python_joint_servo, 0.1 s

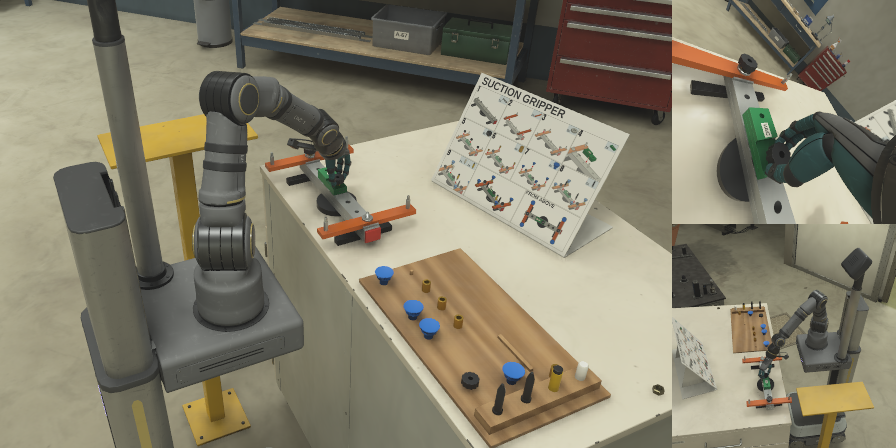R joints -65 17 -32 115 33 16 -28, 427 284 981, -1 0 -100, 81 59 -1, 24, tips 13 21 104, 20 58 105, 6 58 105. Torso joints 576. Base. Camera -215 -1050 1885, 35 74 -57, 90 -43 1
arm.servo_j([-1.141, 0.294, -0.567, 2.009, 0.570, 0.280, -0.481])
arm.gripper.move(0.024)
arm.move_thumb(0.013, 0.021, 0.104)
arm.move_index(0.020, 0.058, 0.105)
arm.move_middle(0.006, 0.058, 0.105)
torso.move(0.576)
base.move(0.000, 0.000, 0.000)

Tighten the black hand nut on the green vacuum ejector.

arm.servo_j([-1.664, 0.486, -1.059, 1.985, 0.274, 0.340, 0.335])
arm.gripper.move(0.009)
arm.move_thumb(0.014, 0.035, 0.099)
arm.move_index(0.019, 0.050, 0.103)
arm.move_middle(0.005, 0.050, 0.102)
